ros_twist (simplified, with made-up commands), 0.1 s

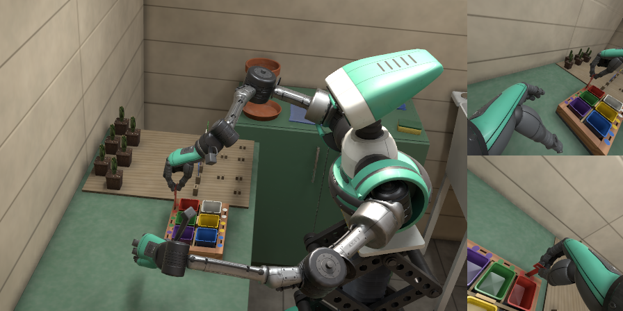R 591 -13 990, 10 -3 -99, 97 -20 10, 0, tips 15 41 124, 23 54 125, 7 53 125, -10 43 56, -22 42 51. L 621 251 983, -34 -61 -72, -87 49 0, 96, tips 15 12 123, 21 -106 124, 4 -106 125, -13 -107 122, -28 -104 102. Base. Camera 632 1388 1964, -12 -84 -52, -99 9 7

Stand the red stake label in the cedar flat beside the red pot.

right_twist: {linear: {x: 0.001, y: -0.001, z: -0.026}, angular: {x: 0.00, y: 0.00, z: 0.00}}
right_gripper: {position: 0.000}
right_thumb: {thumb_x: 0.000, thumb_y: 0.000, thumb_z: 0.000}
right_index: {index_x: 0.000, index_y: 0.000, index_z: 0.000}
right_middle: {middle_x: 0.000, middle_y: 0.000, middle_z: 0.000}
right_ring: {ring_x: 0.000, ring_y: 0.000, ring_z: 0.000}
right_little: {little_x: 0.000, little_y: 0.000, little_z: 0.000}
left_twist: {linear: {x: 0.000, y: 0.000, z: 0.000}, angular: {x: 0.00, y: 0.00, z: 0.00}}
left_gripper: {position: 0.096}
left_thumb: {thumb_x: 0.000, thumb_y: 0.000, thumb_z: 0.000}
left_index: {index_x: 0.000, index_y: 0.000, index_z: 0.000}
left_middle: {middle_x: 0.000, middle_y: 0.000, middle_z: 0.000}
left_ring: {ring_x: 0.000, ring_y: 0.000, ring_z: 0.000}
left_little: {little_x: 0.000, little_y: 0.000, little_z: 0.000}
cmd_vel: {linear: {x: 0.000, y: 0.000}, angular: {z: 0.00}}
